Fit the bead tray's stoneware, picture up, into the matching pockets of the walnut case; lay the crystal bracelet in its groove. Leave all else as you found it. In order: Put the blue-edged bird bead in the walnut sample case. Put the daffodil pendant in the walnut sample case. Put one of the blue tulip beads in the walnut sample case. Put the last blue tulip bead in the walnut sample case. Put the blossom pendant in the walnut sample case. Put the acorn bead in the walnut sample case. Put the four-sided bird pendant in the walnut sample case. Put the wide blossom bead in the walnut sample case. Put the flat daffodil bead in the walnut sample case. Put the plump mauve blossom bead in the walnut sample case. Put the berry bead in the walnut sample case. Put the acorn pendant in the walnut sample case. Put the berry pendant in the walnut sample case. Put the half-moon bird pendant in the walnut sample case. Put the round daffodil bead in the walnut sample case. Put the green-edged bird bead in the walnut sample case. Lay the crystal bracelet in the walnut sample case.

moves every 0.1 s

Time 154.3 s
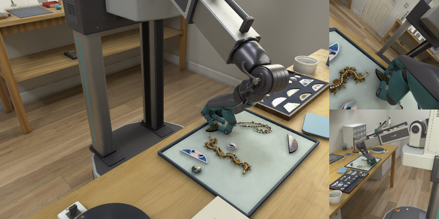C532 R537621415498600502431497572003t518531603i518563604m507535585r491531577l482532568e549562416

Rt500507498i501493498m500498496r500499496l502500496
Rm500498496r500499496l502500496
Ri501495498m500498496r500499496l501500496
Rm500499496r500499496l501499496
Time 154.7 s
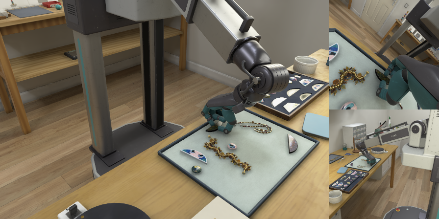C532 R537621415498600502431497572000t518532604i519561604m507533580r491529572l484531563e549562416

Rm500499496r500499496l500499496
Rm500499496r500499496
Rm500499496r500499496l500500498
Rm500500496r500500496l500501498
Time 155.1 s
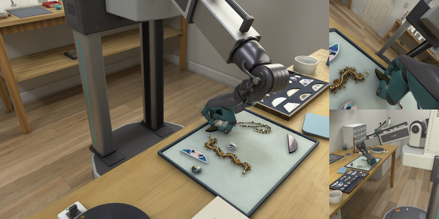C532 R537621415498600502431497572000t518532605i519562604m507532575r492528568l483530558e549562416

hold
R500499500
R500490500500498500500t501506496m500500497r500500497
R502480500500494500500
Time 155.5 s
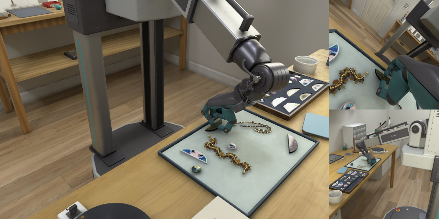C532 R537619415498600502430497572000t518533604i519562605m507532572r492528566l483531557e549560416

R507475503500485500500t500507496i501493497m500501498
R513475507501476501500
R520480511500471501500
R526487514500469500500
